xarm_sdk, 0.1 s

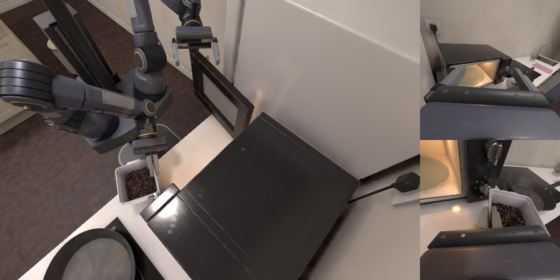R 464 -111 1028, 76 -51 -41, -40 -86 33, 7. L 387 192 1274, 79 -60 -7, -60 -80 11, 110. Camera 759 -128 1699, -33 32 -89, 71 70 -1
right.set_servo_cartesian([463.9, -111.4, 1028.2, 141.2, -58.7, 9.7])
right.set_gripper_position(53)
left.set_servo_cartesian([387.0, 191.9, 1273.9, 123.0, -82.6, 20.0])
left.set_gripper_position(850)

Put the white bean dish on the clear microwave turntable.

right.set_servo_cartesian([462.0, -102.6, 1029.3, 138.5, -58.4, 13.0])
right.set_gripper_position(0)
left.set_servo_cartesian([386.6, 192.0, 1273.9, 123.0, -82.6, 20.0])
